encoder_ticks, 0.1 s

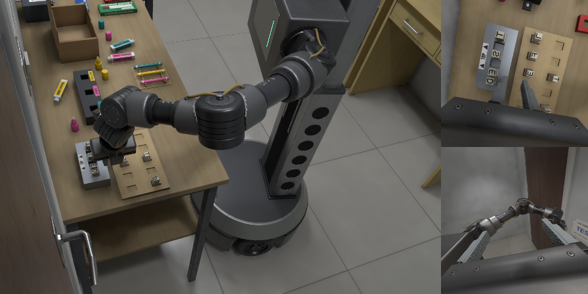R joints 88 20 -37 138 -51 -7 -59, 315 65 495, -4 100 -7, 100 4 7, 110. L joints 104 44 -119 84 -57 22 -123, 593 340 74, 7 -29 -96, -97 -23 0, 29. Torso joints 655. Base. Camera 535 1114 1070, -20 -62 -76, -98 14 14
3054,2279,1622,3613,1464,1972,1382,110,3227,2551,689,3007,1404,2293,652,29,655,0,0,2048

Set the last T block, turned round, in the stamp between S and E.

3056,2279,1622,3612,1464,1972,1384,110,3254,2532,675,3174,1352,2178,800,29,654,0,0,2048
